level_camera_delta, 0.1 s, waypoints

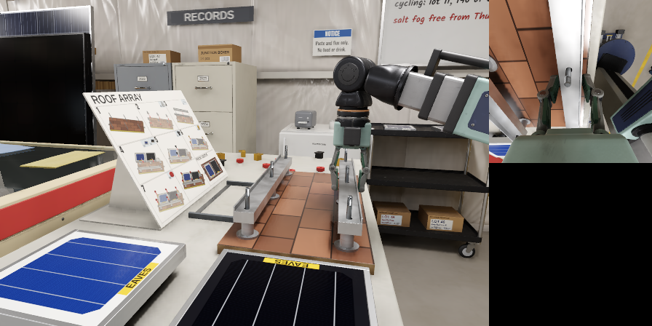R 224 206 708, 0 100 0, 96 0 -27, 42. Base. Camera 1157, 0 22 98, 100 0 0

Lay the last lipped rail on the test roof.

R500499500500500500506 B500500500
